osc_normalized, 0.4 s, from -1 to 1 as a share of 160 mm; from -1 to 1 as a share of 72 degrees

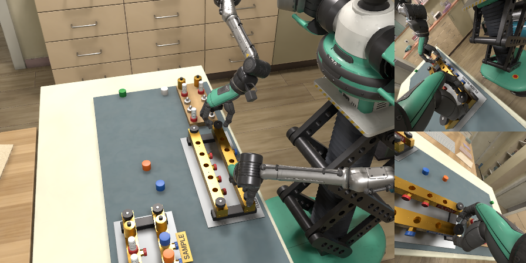R 404 -120 77, 0 -1 -100, 92 -38 0, 31, tips 14 23 124, 24 70 125, 6 69 125, -10 42 57, -22 42 51. L 437 176 76, 0 0 -100, 38 92 0, 31, tips 15 -23 124, 23 -69 125, 6 -69 125, -10 -41 57, -22 -41 52. Base. Camera 822 857 945, -26 -72 -65, -94 34 0

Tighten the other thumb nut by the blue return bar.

[-0.006, -0.003, -0.002, 0.001, 0.004, 0.570, 0.24, 0.000, 0.000, 0.000, 0.000, 0.000, 0.000, 0.000, 0.000, 0.000, 0.001, -0.014, 0.028, 0.000, -0.002, 0.023, -0.002, 0.004, -0.002, 0.004, 0.003, 0.569, 0.27, -0.001, -0.009, 0.002, 0.006, 0.006, 0.000, 0.000, -0.005, 0.006, 0.001, -0.001, 0.018, 0.005, 0.006, 0.026, 0.000, 0.000, 0.000]
